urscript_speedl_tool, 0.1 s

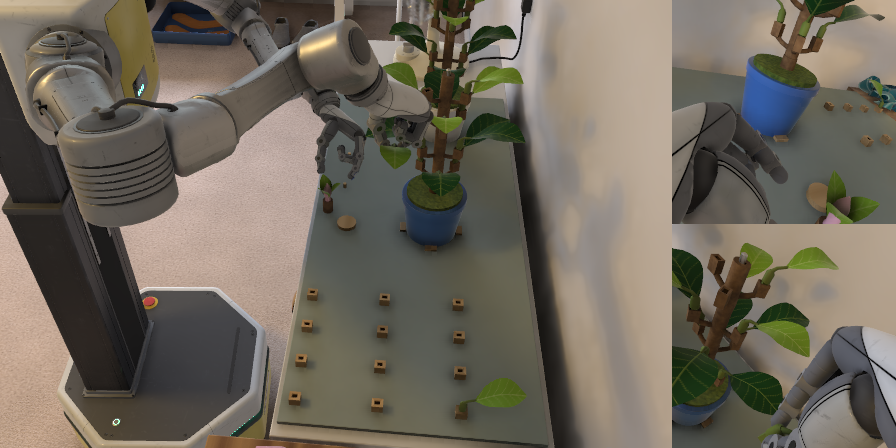R 86 660 880, -4 99 11, 96 1 28, 0, tips 16 38 133, 17 60 135, 7 48 68, -11 47 60. L -11 924 1153, -25 58 -78, -95 0 30, 32, tips 13 -17 134, 17 -85 136, 6 -47 80, -11 -43 71. Base. Camera 998, -1 68 73, 100 1 0

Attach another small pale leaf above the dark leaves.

speedl(in_tool([0.211, 0.120, -0.118, -0.11, -0.17, 1.68]), a=5) # right
rq_move(255) # right
set_thumb([0.000, 0.000, 0.000]) # right
set_index([0.000, 0.000, 0.000]) # right
set_middle([0.000, 0.000, 0.000]) # right
set_ring([0.000, 0.000, 0.000]) # right
speedl(in_tool([0.000, 0.000, 0.000, 0.00, 0.00, 0.00]), a=5) # left
rq_move(175) # left
set_thumb([0.000, 0.000, 0.000]) # left
set_index([0.000, 0.000, 0.000]) # left
set_middle([0.000, 0.000, 0.000]) # left
set_ring([0.000, 0.000, 0.000]) # left
set_base([0.000, 0.000, 0.00])
